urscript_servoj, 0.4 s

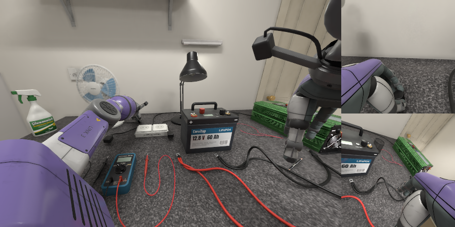R joints 136 12 -62 100 69 -115 78, 482 38 230, 0 0 -100, 100 0 0, 96, tips 15 -12 123, 21 106 124, 4 106 125, -13 107 122. L joints -41 119 31 30 100 -32 77, 553 782 21, 43 12 -89, -3 -99 -14, 15, tips 16 -34 123, 23 -63 125, 5 -64 124, -10 -41 59. Torso joints 337. Base. Head 46 20. Camera 176 67 358, 66 67 -34, 72 -70 0
servoj([2.3699, 0.2044, -1.0774, 1.7523, 1.2050, -2.0118, 1.3625]) # right
rq_move(0) # right
set_thumb([0.015, -0.012, 0.123]) # right
set_index([0.021, 0.106, 0.124]) # right
set_middle([0.004, 0.106, 0.125]) # right
set_ring([-0.013, 0.107, 0.122]) # right
servoj([-0.7208, 2.0834, 0.5338, 0.5284, 1.7537, -0.5547, 1.3432]) # left
rq_move(216) # left
set_thumb([0.016, -0.034, 0.123]) # left
set_index([0.023, -0.063, 0.125]) # left
set_middle([0.005, -0.064, 0.124]) # left
set_ring([-0.010, -0.041, 0.059]) # left
set_torso([0.337])
set_base([0.000, 0.000, 0.0000])
set_head([0.7982, 0.3497])

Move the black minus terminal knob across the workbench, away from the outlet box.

servoj([2.3700, 0.2048, -1.0770, 1.7533, 1.2053, -2.0121, 1.3629]) # right
servoj([-0.6769, 2.0753, 0.5139, 0.5572, 1.7265, -0.5661, 1.3590]) # left
rq_move(254) # left
set_thumb([0.018, -0.056, 0.114]) # left
set_index([0.021, -0.051, 0.121]) # left
set_middle([0.005, -0.052, 0.120]) # left
set_ring([-0.010, -0.042, 0.056]) # left
